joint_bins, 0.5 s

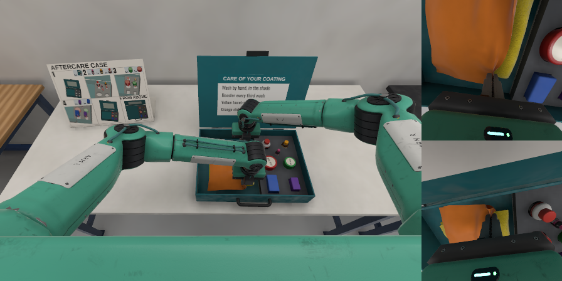R joints 72 23 -110 72 -100 61 -124, 634 -146 49, 0 -1 -100, -2 -100 1, 3. L joints 59 -2 -101 79 60 -76 86, 452 -135 46, 2 1 -100, -3 -100 -1, 3. Torso joints 806. Base. Head 0 54. Camera 129 -2 786, 58 0 -82, 0 -100 0

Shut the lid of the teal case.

129 129 128 130 128 129 129 57 128 128 128 129 128 127 128 57 128 128 128 128 128 128
